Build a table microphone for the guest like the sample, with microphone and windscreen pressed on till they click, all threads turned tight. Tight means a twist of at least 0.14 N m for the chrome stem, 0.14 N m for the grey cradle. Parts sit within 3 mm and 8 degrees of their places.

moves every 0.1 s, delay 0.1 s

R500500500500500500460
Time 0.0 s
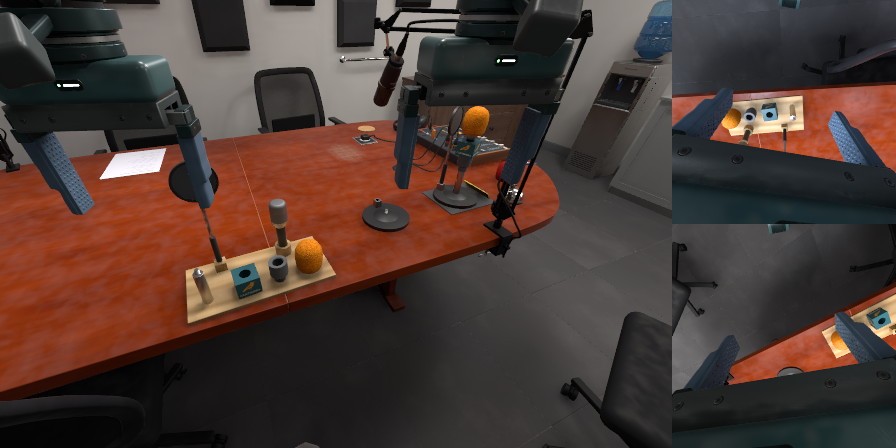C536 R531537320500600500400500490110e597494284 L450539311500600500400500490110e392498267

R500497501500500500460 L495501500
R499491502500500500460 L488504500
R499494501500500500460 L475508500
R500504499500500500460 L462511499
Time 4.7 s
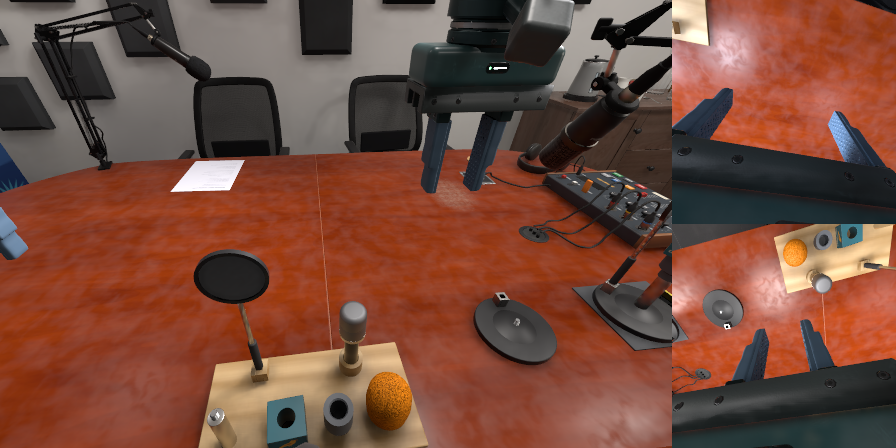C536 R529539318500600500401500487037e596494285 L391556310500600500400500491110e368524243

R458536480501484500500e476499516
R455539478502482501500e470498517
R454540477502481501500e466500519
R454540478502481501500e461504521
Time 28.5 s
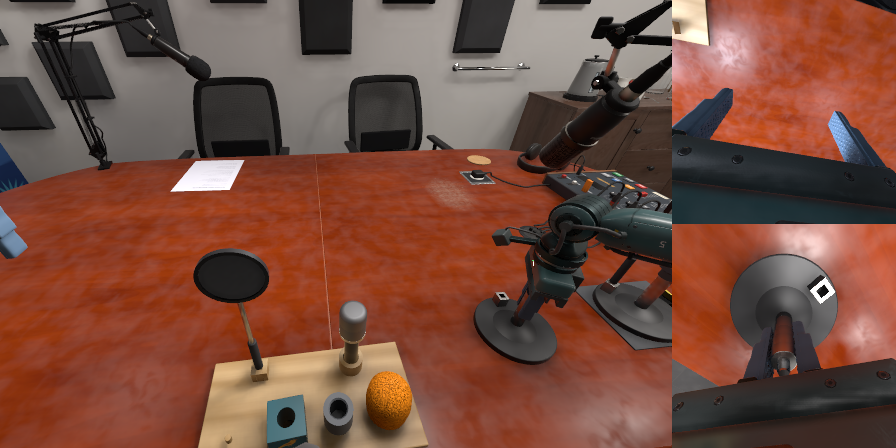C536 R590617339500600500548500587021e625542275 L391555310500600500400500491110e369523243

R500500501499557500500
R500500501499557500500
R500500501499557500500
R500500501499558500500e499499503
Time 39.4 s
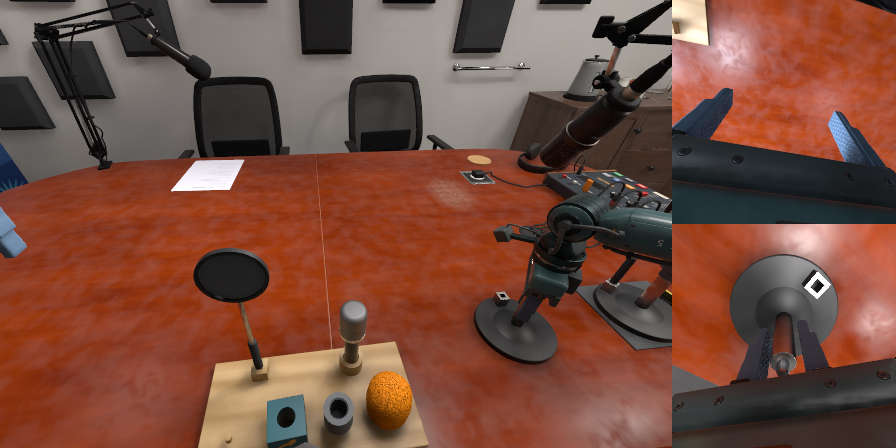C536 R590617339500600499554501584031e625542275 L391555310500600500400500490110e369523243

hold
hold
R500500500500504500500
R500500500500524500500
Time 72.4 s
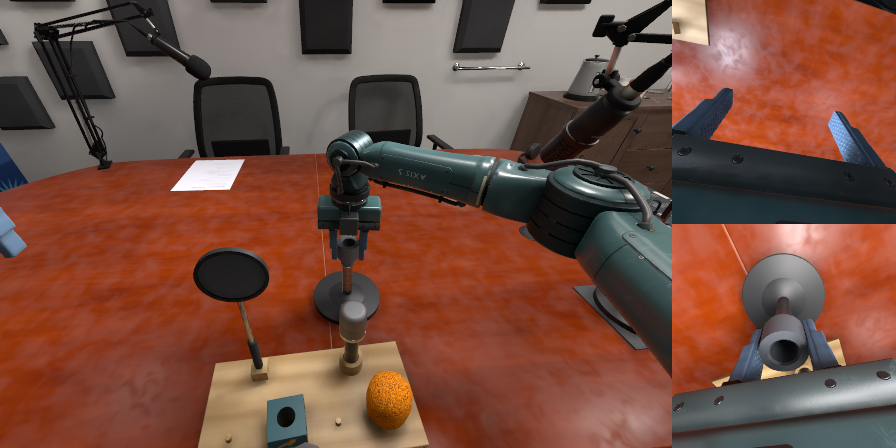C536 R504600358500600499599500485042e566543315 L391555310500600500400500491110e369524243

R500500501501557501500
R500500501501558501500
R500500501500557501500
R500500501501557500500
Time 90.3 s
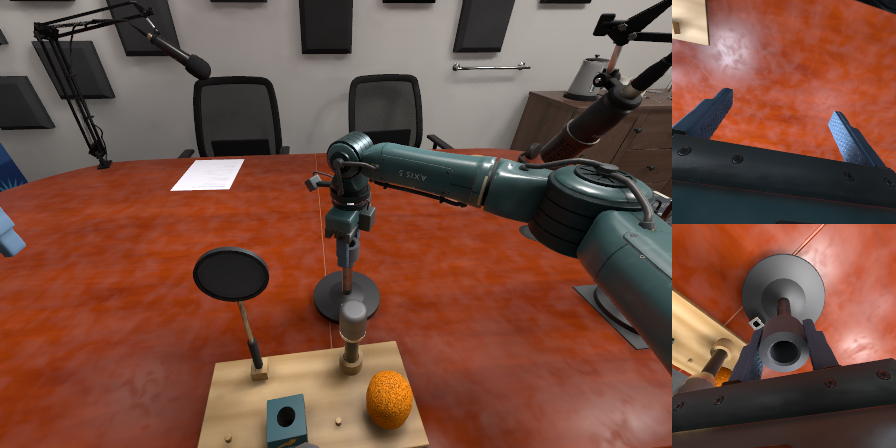C536 R504600358500600500549500587042e566543315 L391555310500600500400500491110e369524243

R500500500500554501500
R500500500500554501500
R499500501500555501500
R499500501500555501500
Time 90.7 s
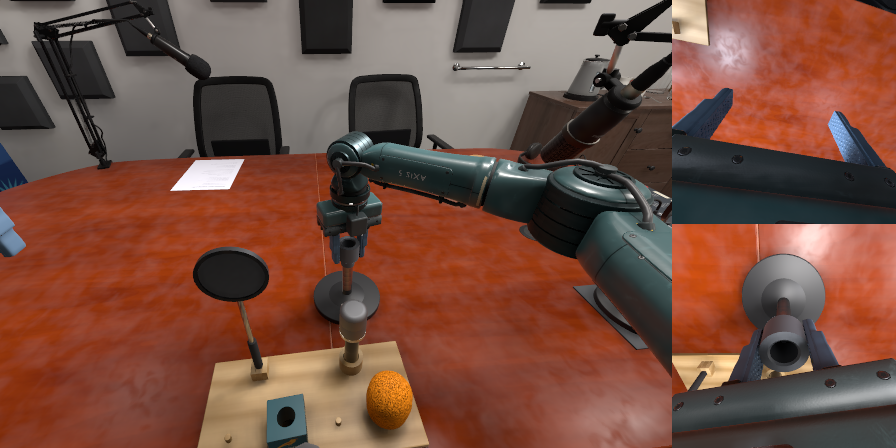C536 R504600358500600500596500527042e566543315 L391555310500600500400500491110e369524243

R500500500500553501500
R500500500501546501500
R500500501501539501500
R500500501500532501500
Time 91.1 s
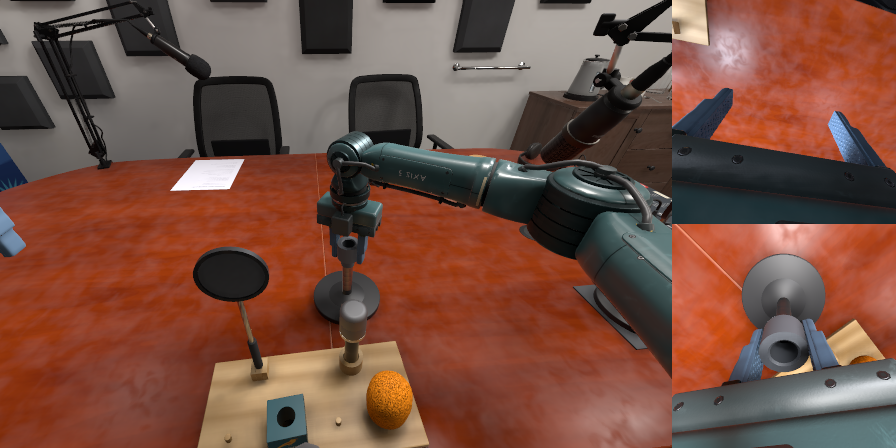C536 R504601358500600499589500454042e566543315 L391555310500600500400500490110e369524243

R500500501501525501500
R500500500501520501500
R500500501501519501500
R500500501501518500500
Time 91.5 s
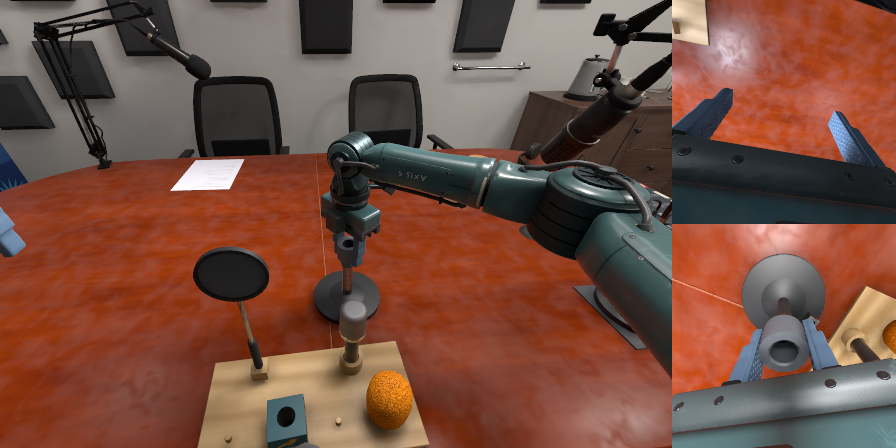C536 R504601358500600499564500424042e566543315 L391555310500600500400500490110e369524243

R500500501501518500500
R500500501501518501500
R500500501501517501500
R500500501501513500500
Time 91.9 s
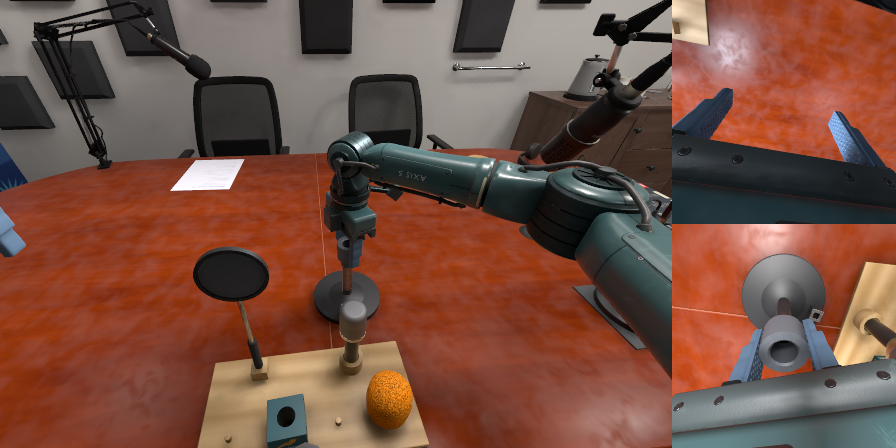C536 R504601358500600499542499409042e566543315 L391555310500600500400500490110e369524243

R500500501501509500500
R500500500500498500500
hold
hold
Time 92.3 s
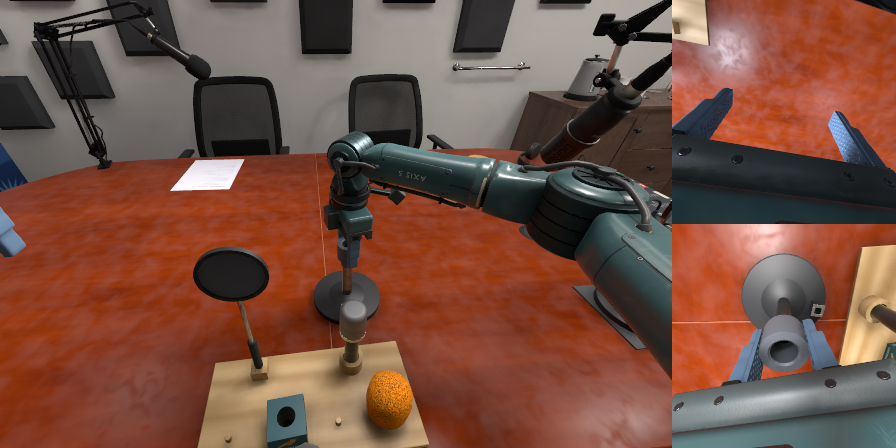C536 R504601358500600499532499405042e566543315 L391555310500600500400500490110e369524243

hold
hold
R500500500500499500517
hold
hold
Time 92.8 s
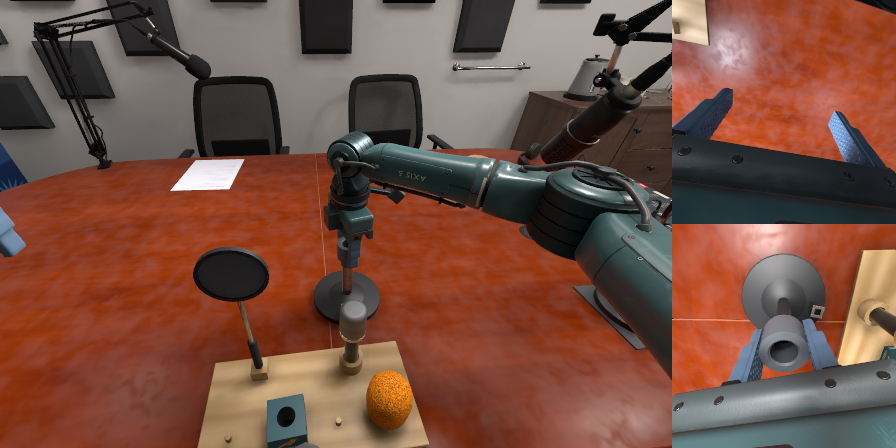C536 R504601358500600499534499406047e566543315 L391555310500600500400500490110e369524243

hold
R500498500
R500491500
R500480499500498500511
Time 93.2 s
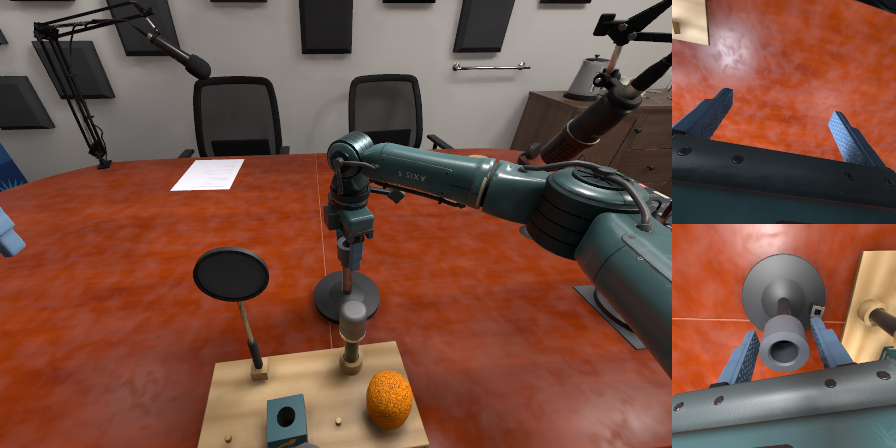C536 R504600358500600499535499406059e566543315 L391555310500600500400500491110e369524243

R500467498500495500500
R500456495501489499500
R500450487502479497500
R499451476503469495500
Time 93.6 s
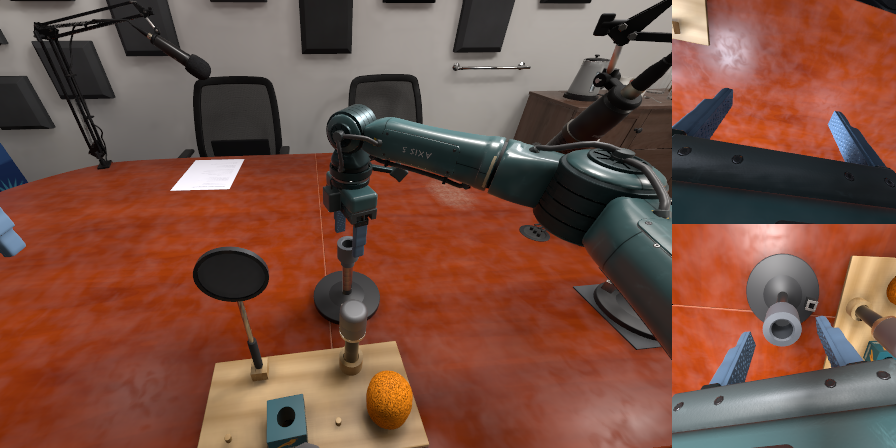C536 R504587357500600500542500409070e567537315 L391555310500600500400500490110e369524243

R498457465504459494500
R497467456505453494500
R495478451506451496500
R493488448505451497500
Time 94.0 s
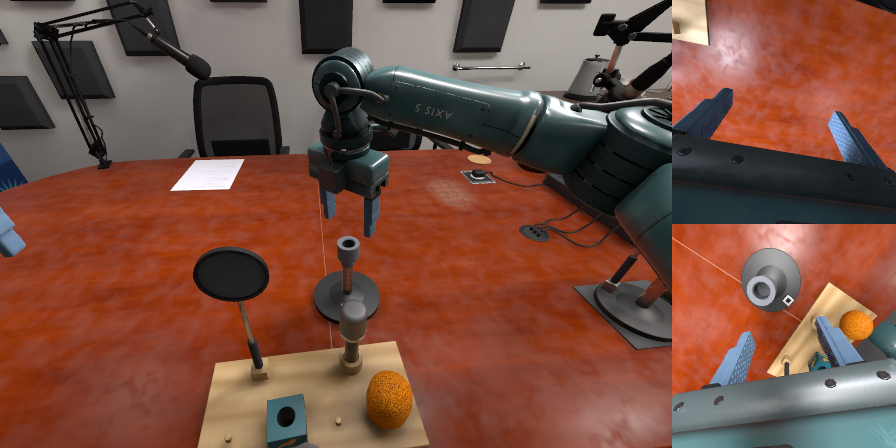C536 R504569344506600508584500446070e570527313 L391555310500600500400500491110e369524243

R490497447504450499500
R487504448502449500500
R486510450500450500500
R483516451499450499500
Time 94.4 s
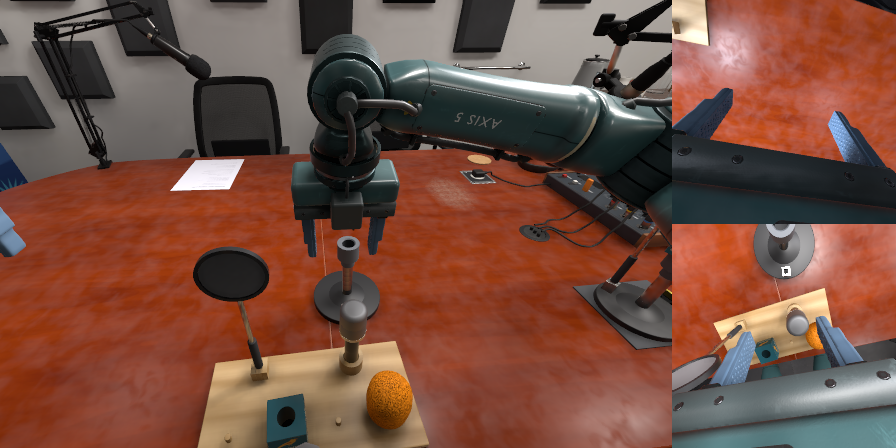C536 R500566322498598517599499515070e576526312 L391555310500600500400500490110e369524243

R482522455497450499500
R481528459496450498500
R480536465496450495500
R479543471496451493500e471523507
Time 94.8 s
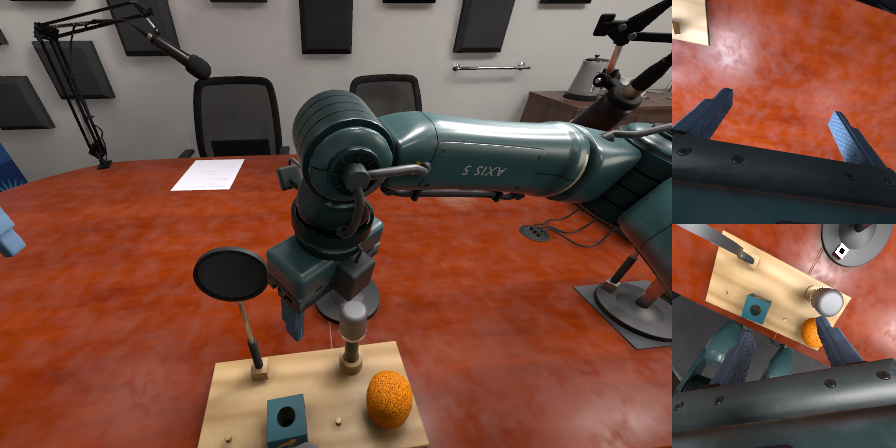C536 R493575302489599510562499578070e572533314 L391555310500600500400500490110e369524243

R479552478497454493500e468525505
R481558486498460493500
R486559493499469494500
R491552498500479496500
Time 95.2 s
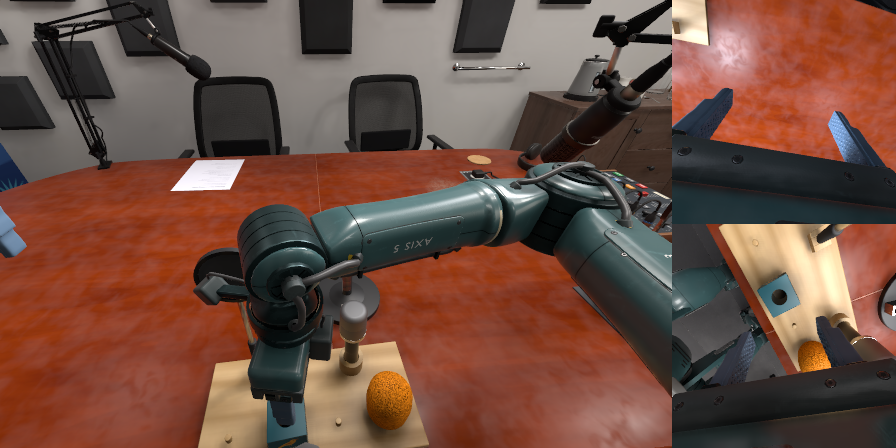C536 R485596292496600500500500600070e558544316 L391555310500600500400500491110e369524243

R496538500500488498500
R498521500
R499509500
R500503500500500500500
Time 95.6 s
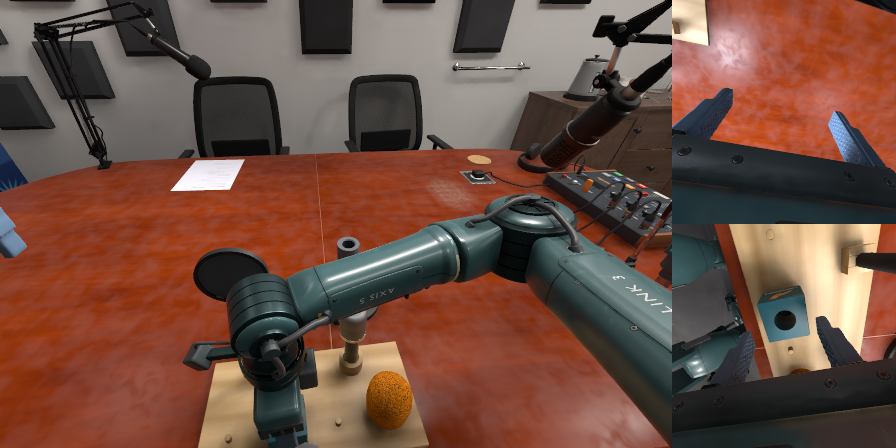C536 R482613291500600500480500598070e553552315 L391555310500600500400500491110e369524243

hold
hold
R498507501501500501500
R496516502501501502500
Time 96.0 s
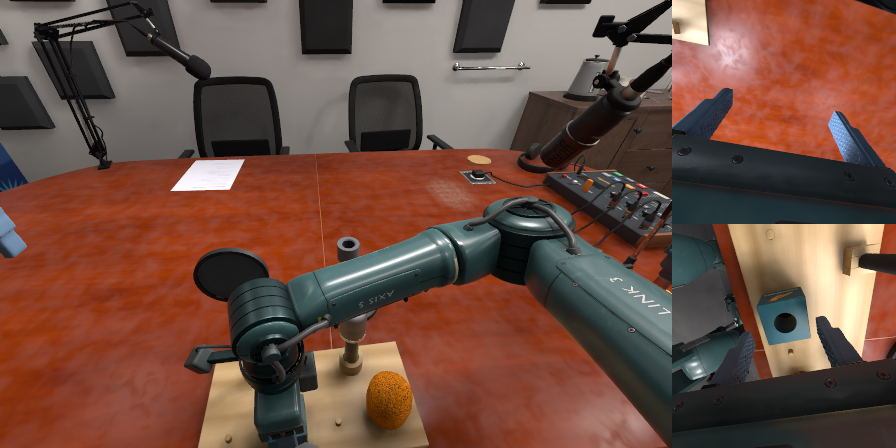C536 R482614291500600500479500598070e553552315 L391555310500600500400500490110e369524243

R497525501
R499528501
R500522500
R500513500
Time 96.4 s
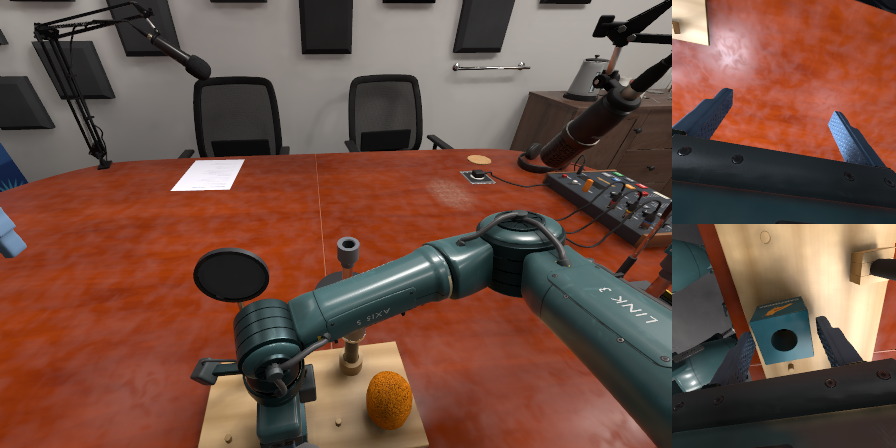C536 R481623292499600501480499598070e553557314 L391555310500600500400500490110e369524243

hold
hold
R500500500500500500480
hold
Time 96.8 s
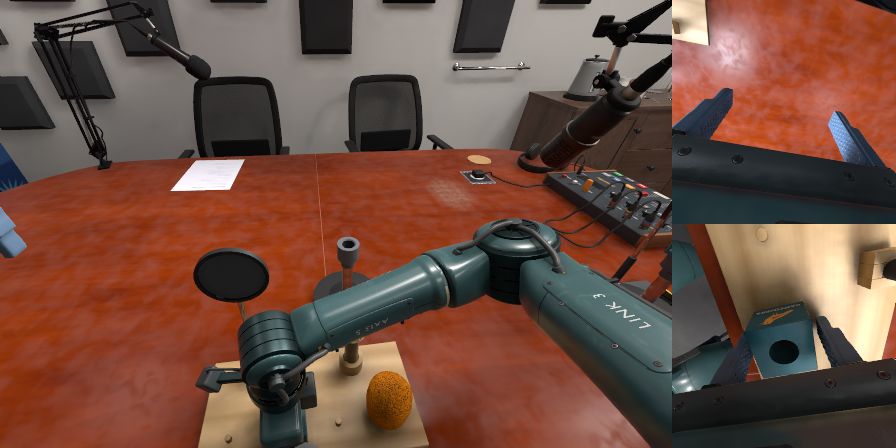C536 R481626292499600501480499598070e553559314 L391555310500600500400500490110e369524243

hold
hold
R500500500500500500494
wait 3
R500491500
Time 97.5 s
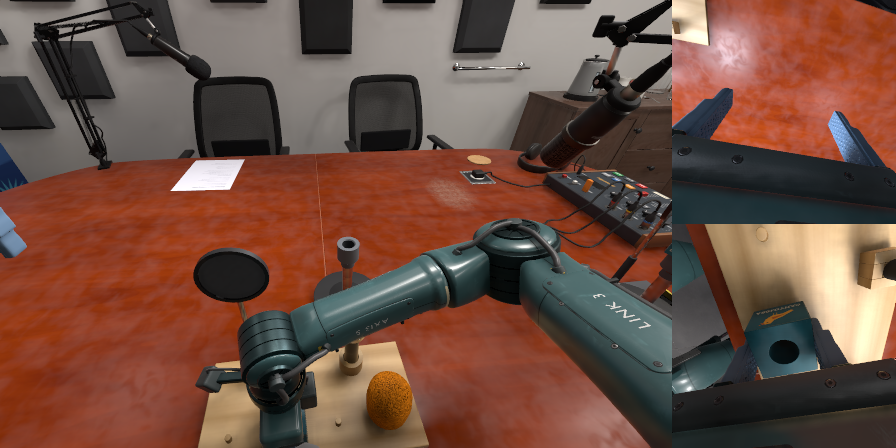C536 R481627292499600501480499598053e553559314 L391555310500600500400500491110e369524243

R501481500
R504464502
R508450505500500501500
R513441510499499502500
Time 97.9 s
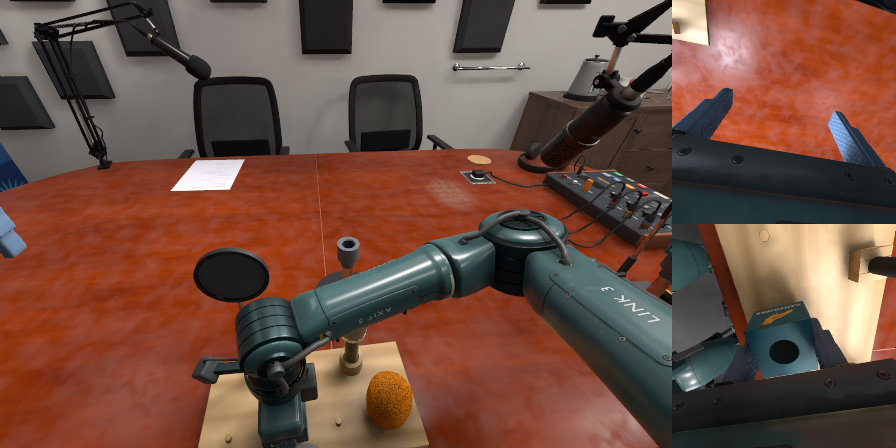C536 R482618292498600501480499598053e554555315 L391555310500600500400500491110e369524243

R517438515499499503500
R520439521499501503500
R521443527499503502500
R519453539499506499500
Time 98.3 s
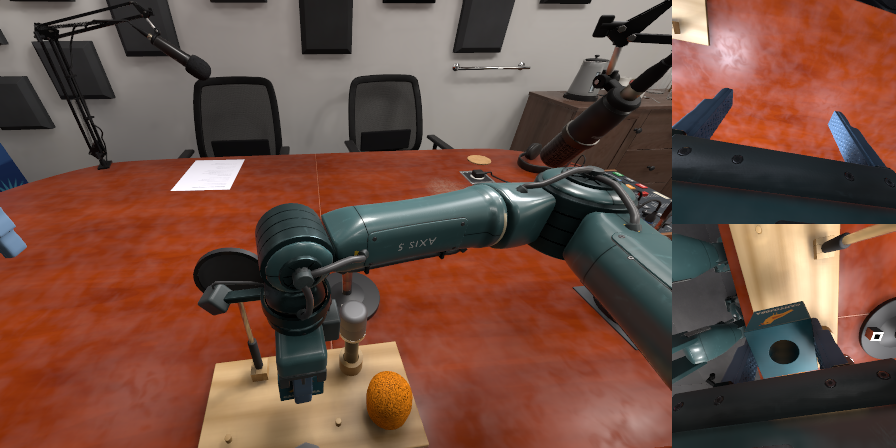C536 R488593299494600500480499598053e565542315 L391555310500600500400500491110e369524243

R516464550500508498500
R514479560500509497500
R514492565500510497500
R515502567501509497500
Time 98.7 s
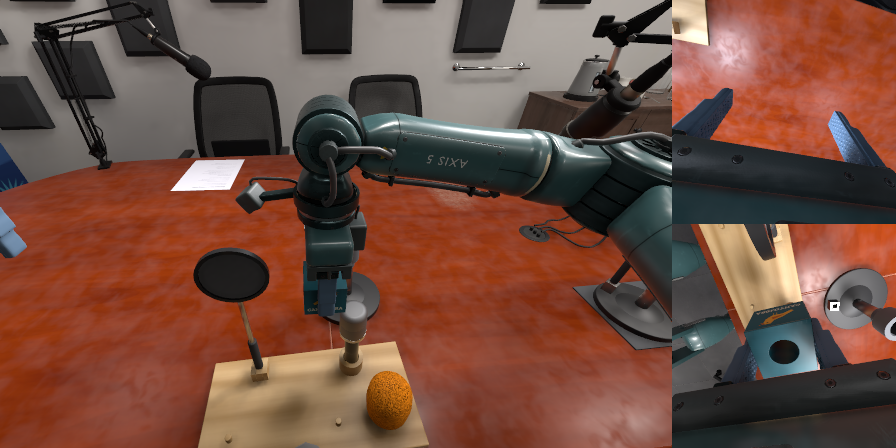C536 R495577319496600499490500600053e572534314 L391555310500600500400500490110e369524243

R515507567501508498500
R515512562501506499500
R514514555501505499500
R511513540
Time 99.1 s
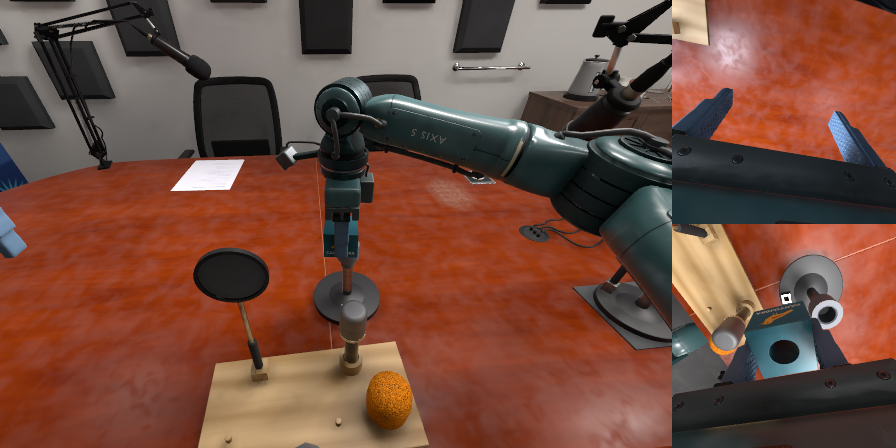C536 R501579346499600499502501600053e569535314 L391555310500600500400500490110e369524243

R507511525
R503507510501501500500
R500503503
hold
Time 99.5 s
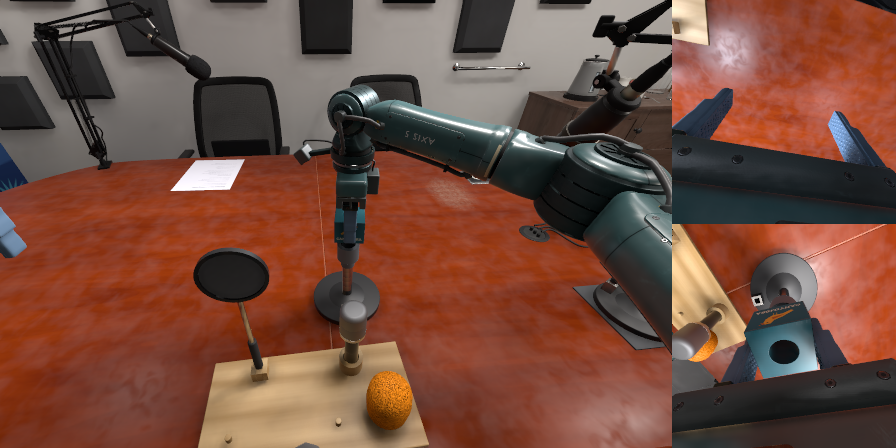C536 R505584358500600500505500600053e566537315 L391555310500600500400500491110e369524243

hold
hold
hold
R500505499
R501509499
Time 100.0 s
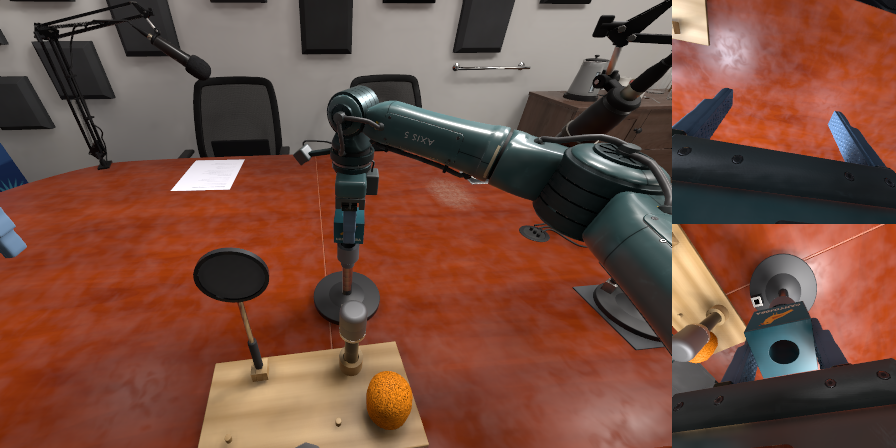C536 R505584358500600500506500600053e566537315 L391555310500600500400500490110e369524243

R501510500
R500508501
R500507500
R500507500
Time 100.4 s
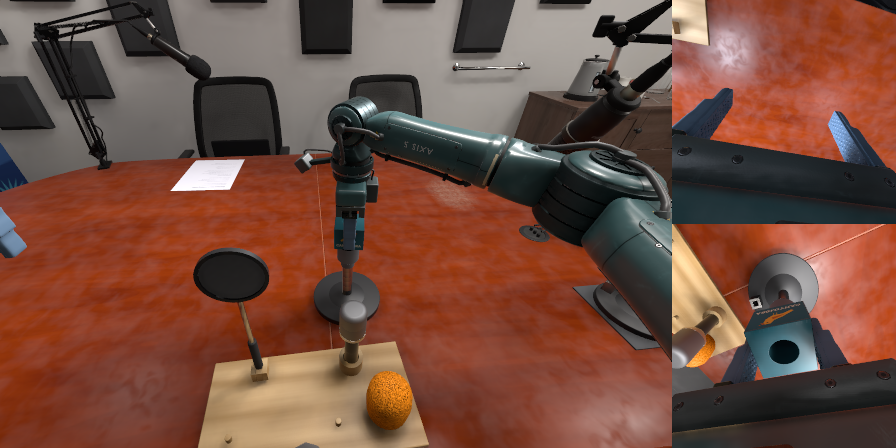C536 R505588358500600500506500600053e567539315 L391555310500600500400500491110e369524243

R500505500
R500504500
hold
R500503500500499500500
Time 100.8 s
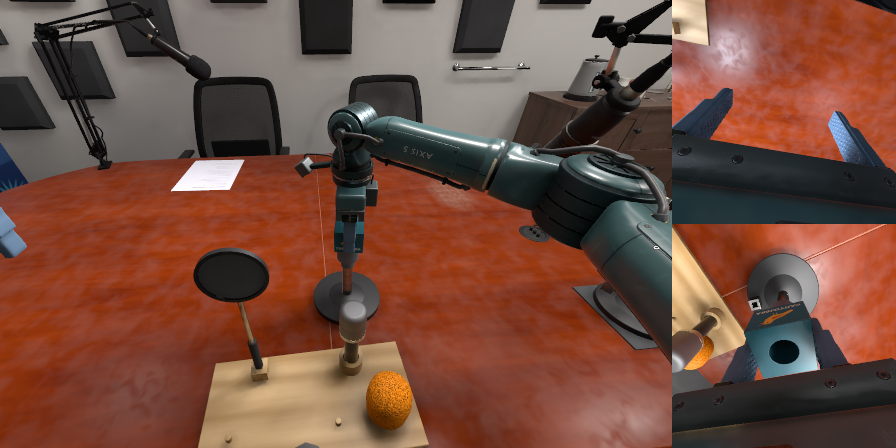C536 R505589358500600501506499600053e567540315 L391555310500600500400500491110e369524243

hold
hold
R500500500500500500500
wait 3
R500500500500500500516
hold
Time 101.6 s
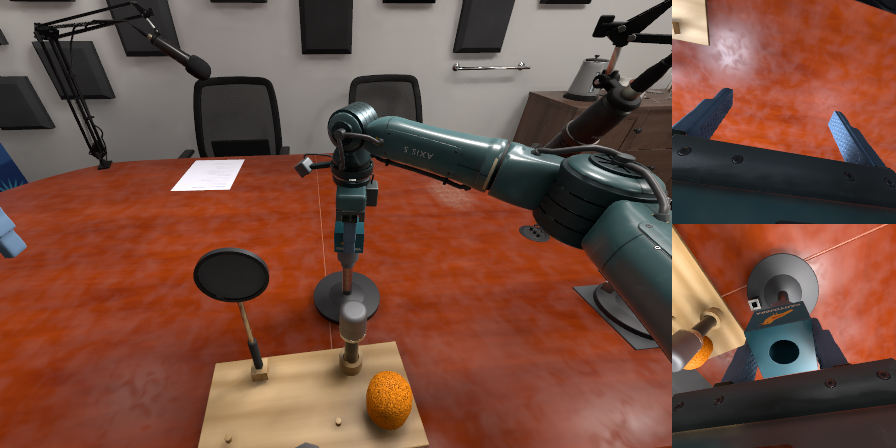C536 R505589358500600501505499600053e567539315 L391555310500600500400500490110e369524243

hold
hold
R500498500
R500493500
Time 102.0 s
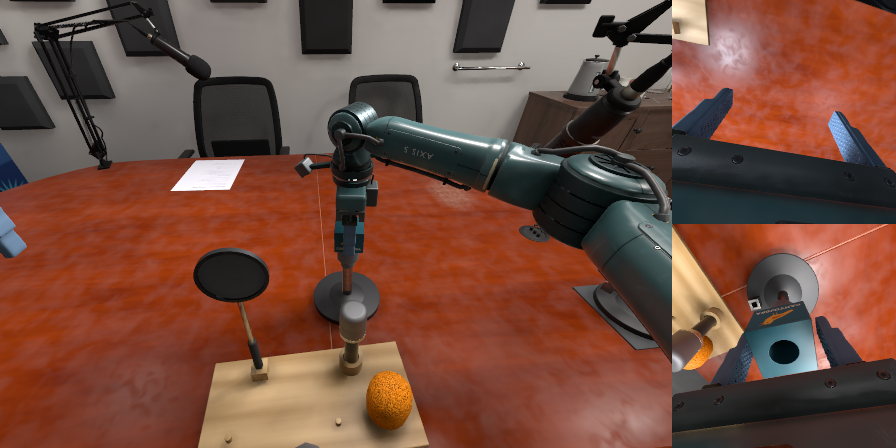C536 R505589358500600501505499600069e567539315 L391555310500600500400500490110e369524243

R500484499
R499473497500499500500
R499465492500497500500
R499465482499494501500
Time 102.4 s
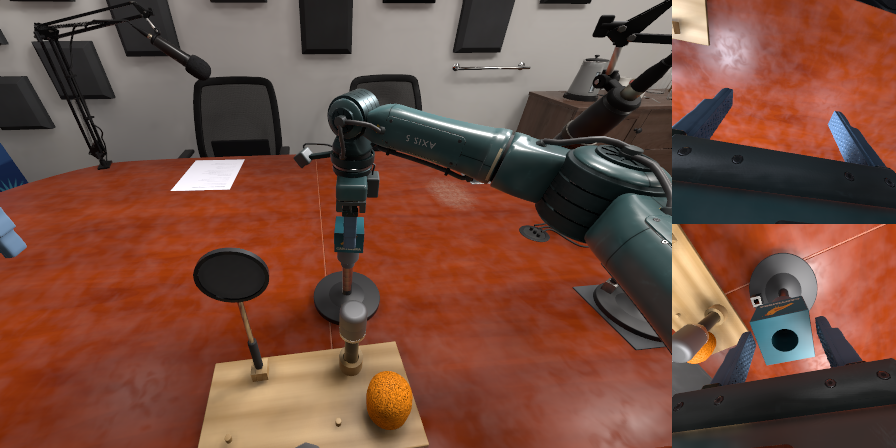C536 R505583358500600501505499600069e567536315 L391555310500600500400500491110e369524243

R498471470499490502500
R497484458500486501500
R497499450500481500500
R497517447499476499500
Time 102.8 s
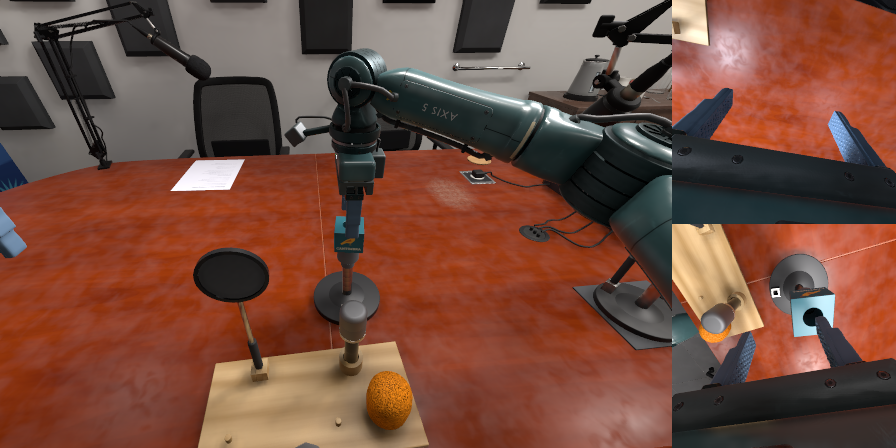C536 R504571346498600501491499600069e572531314 L391555310500600500400500491110e369524243

R498528448499473499500
R499533453500473498500
R499530462500477498500
R499522474499484499500
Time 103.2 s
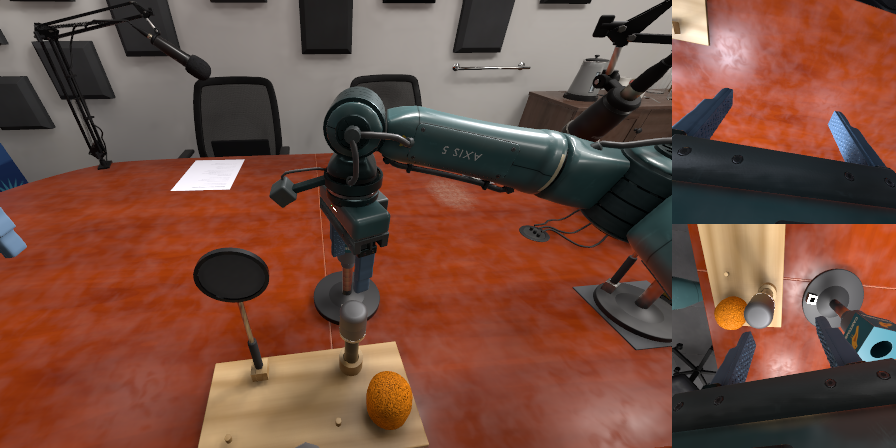C536 R503580325499600501455499590069e577537313 L391555310500600500400500491110e369524243

R500512486499491500500
R500505494499496500500
hold
hold
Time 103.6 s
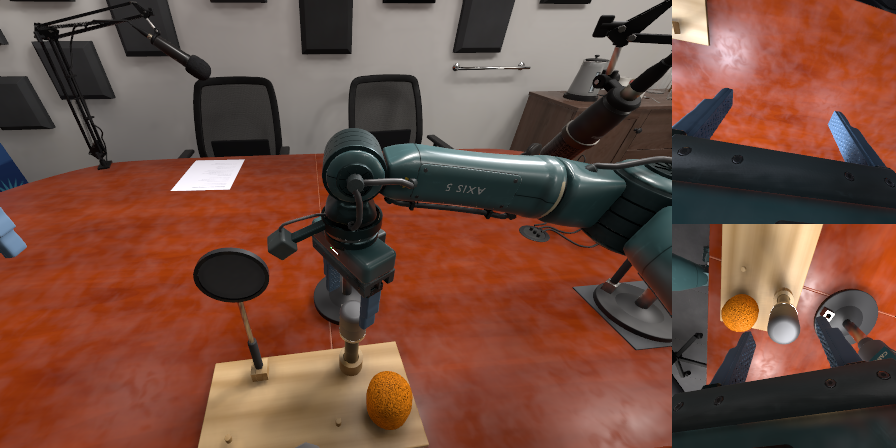C536 R503586317500600500441500581069e578540313 L391555310500600500400500490110e369524243

R503506501
R507513503
R507523503
R504531502501500500500
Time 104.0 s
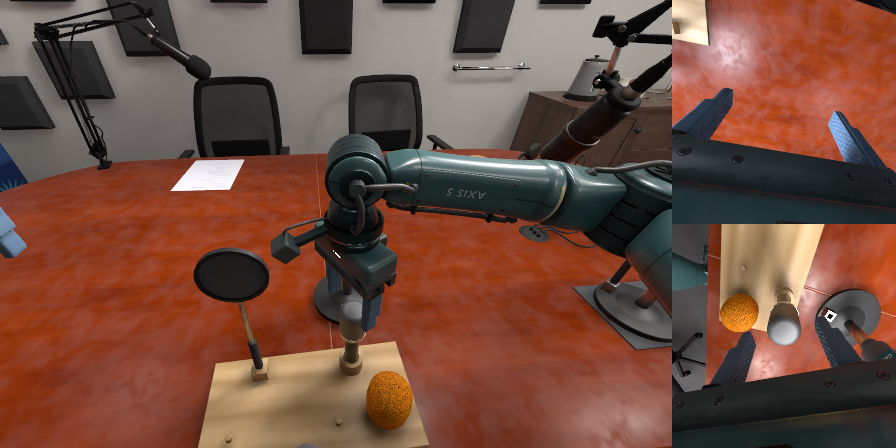C536 R505589318500600500441500581069e579541312 L391555310500600500400500491110e369524243

R501532500
R500528500
R500519500
R500510501
